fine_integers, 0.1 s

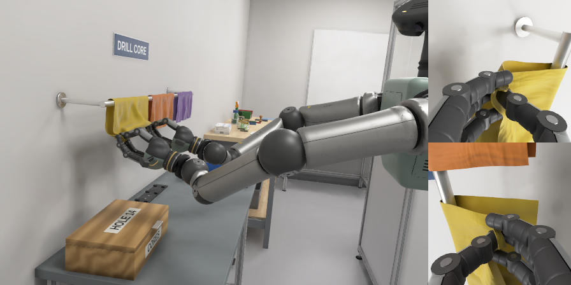R 861 -100 349, 95 11 31, 31 3 -95, 0, tips 0 -6 144, 23 -5 144, 0 8 149, -23 -4 143. L 862 110 341, 95 -5 30, -30 2 95, 0, tips 0 5 144, 23 4 144, 0 -11 149, -23 1 144. Base. Camera 378 1094 534, 21 -96 -17, -97 -23 7
86146,-10041,34934,-10186,9051,-12534,0,0,-602,14405,2303,-542,14352,0,824,14949,-2303,-422,14350,86155,10971,34056,9952,9537,12933,0,0,534,14428,2303,433,14378,0,-1087,14918,-2303,128,14421,0,0,0

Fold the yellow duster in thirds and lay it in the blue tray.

85704,-10105,35043,-10535,9387,-12381,0,0,517,13842,2303,-577,14332,0,-698,14300,-2303,-437,14342,85654,10943,34239,10297,9776,12793,0,0,-554,13894,2303,467,14359,0,318,14372,-2303,171,14417,-2,-1,-2
